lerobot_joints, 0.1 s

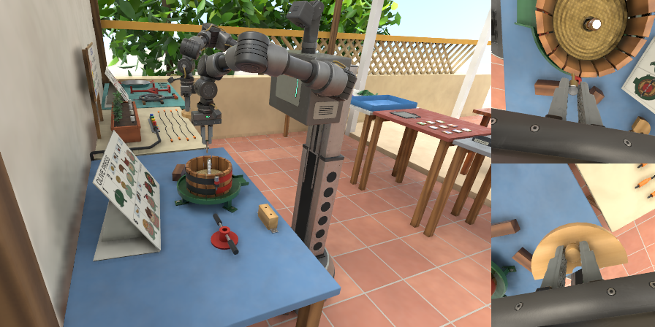R joints 116 38 -119 104 -73 16 -6, 524 -303 1081, 1 0 -100, -34 -94 0, 20. L joints 108 7 -113 93 -69 17 86, 524 71 1044, -1 0 -100, 100 0 -1, 14. Torso joints 809. Base. Camera 805 1145 1471, -35 -83 -43, -93 37 5
{"right_j1.pos": 116.2, "right_j2.pos": 37.7, "right_j3.pos": -118.9, "right_j4.pos": 104.3, "right_j5.pos": -73.2, "right_j6.pos": 16.4, "right_j7.pos": -6.2, "right_grip.pos": 18, "left_j1.pos": 107.9, "left_j2.pos": 7.3, "left_j3.pos": -112.5, "left_j4.pos": 93.4, "left_j5.pos": -69.1, "left_j6.pos": 17.1, "left_j7.pos": 85.9, "left_grip.pos": 13, "t1.pos": 808.5, "forward.pos": 0.0, "left.pos": 0.0, "turn_left.pos": 0.0}

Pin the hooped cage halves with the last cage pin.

{"right_j1.pos": 116.3, "right_j2.pos": 37.6, "right_j3.pos": -118.8, "right_j4.pos": 104.4, "right_j5.pos": -73.2, "right_j6.pos": 16.5, "right_j7.pos": -6.0, "right_grip.pos": 0, "left_j1.pos": 105.5, "left_j2.pos": 3.2, "left_j3.pos": -113.3, "left_j4.pos": 87.4, "left_j5.pos": -68.3, "left_j6.pos": 16.5, "left_j7.pos": 84.5, "left_grip.pos": 0, "t1.pos": 808.6, "forward.pos": 0.0, "left.pos": 0.0, "turn_left.pos": 0.0}
